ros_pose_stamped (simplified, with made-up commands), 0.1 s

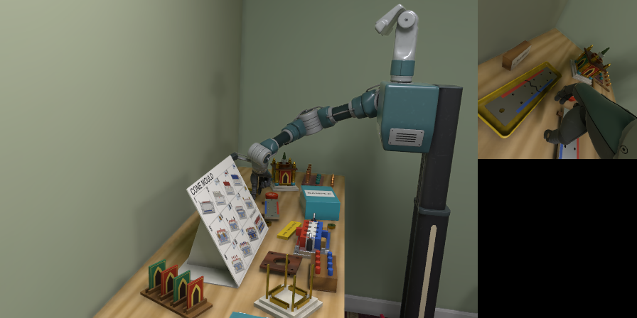R 555 -126 52, 6 0 -100, 1 -100 0, 65, tips 15 7 125, 23 87 126, 6 87 126, -10 40 66, -21 40 59. Base. Camera 259 1567 617, 21 -95 -24, -97 -22 3
pose: {position: {x: 0.5549, y: -0.1260, z: 0.0522}, orientation: {x: 1.000, y: 0.003, z: 0.028, w: 0.000}}
gripper: {position: 0.0652}
thumb: {thumb_x: 0.0153, thumb_y: 0.0068, thumb_z: 0.1246}
index: {index_x: 0.0234, index_y: 0.0867, index_z: 0.1256}
middle: {middle_x: 0.0060, middle_y: 0.0872, middle_z: 0.1258}
ring: {ring_x: -0.0099, ring_y: 0.0401, ring_z: 0.0661}
little: {little_x: -0.0210, little_y: 0.0395, little_z: 0.0594}
base: {forward: 0.0000, left: 0.0000, turn_left: 0.000}

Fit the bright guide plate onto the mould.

pose: {position: {x: 0.5447, y: -0.1196, z: 0.0536}, orientation: {x: 0.997, y: -0.080, z: 0.023, w: 0.000}}
gripper: {position: 0.0654}
thumb: {thumb_x: 0.0153, thumb_y: 0.0066, thumb_z: 0.1245}
index: {index_x: 0.0234, index_y: 0.0869, index_z: 0.1256}
middle: {middle_x: 0.0060, middle_y: 0.0874, middle_z: 0.1258}
ring: {ring_x: -0.0100, ring_y: 0.0400, ring_z: 0.0658}
little: {little_x: -0.0209, little_y: 0.0398, little_z: 0.0594}
base: {forward: 0.0001, left: 0.0000, turn_left: 0.000}
